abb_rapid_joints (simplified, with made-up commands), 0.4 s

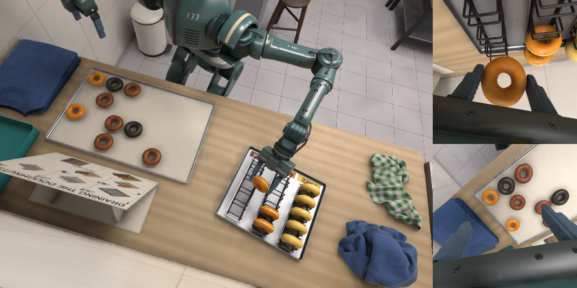R joints 140 42 -108 104 -51 98 -121, 377 -176 1107, 0 0 -100, 0 100 0, 110. L joints 80 114 -84 107 94 -42 -17, 382 593 927, 68 8 -73, 9 98 19, 66. Torso joints 305. Base. Camera 701 555 1738, -37 -19 -91, -62 78 9
T_ROB_R: MoveAbsJ [139.9,41.8,-108.3,104.2,-51.1,97.6,-121.0], v10, fine, tool0;
T_ROB_R: g_MoveTo 110.0;
T_ROB_L: MoveAbsJ [79.6,113.7,-84.1,106.6,93.7,-41.8,-17.0], v10, fine, tool0;
T_ROB_L: g_MoveTo 65.8;
Set_torso [305.0];
Set_base [0.0,0.0,0.0];

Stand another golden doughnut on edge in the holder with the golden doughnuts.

T_ROB_R: MoveAbsJ [139.9,41.8,-108.4,104.3,-51.1,97.6,-121.0], v10, fine, tool0;
T_ROB_L: MoveAbsJ [81.3,114.1,-90.2,94.0,103.9,-39.5,-16.0], v300, fine, tool0;
T_ROB_L: g_MoveTo 64.6;
Set_base [-0.1,0.1,0.0];
